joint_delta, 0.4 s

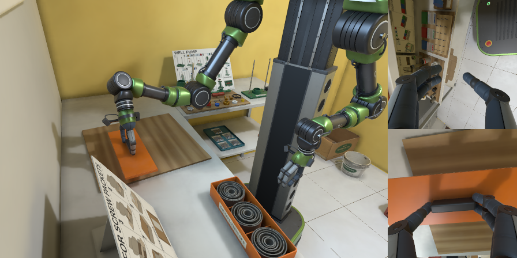R joints 15 28 85 42 -105 107, 625 -292 899, 0 0 -100, -30 -95 0, 74, tips 0 -45 145, 12 45 146, -12 46 146. L joints -15 -45 135 0 -103 1, 218 183 779, 44 -11 -89, -86 22 -45, 40, tips 0 29 145, 12 -28 147, -12 -28 147. Torso joints 597. Base. Camera 1026 439 1450, -62 -60 -51, -71 70 4

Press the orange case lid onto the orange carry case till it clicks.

R383423621473540621485t500517498i500485499m500484499 L500500500500500499499t500500500i500500500m500500500 B500500500
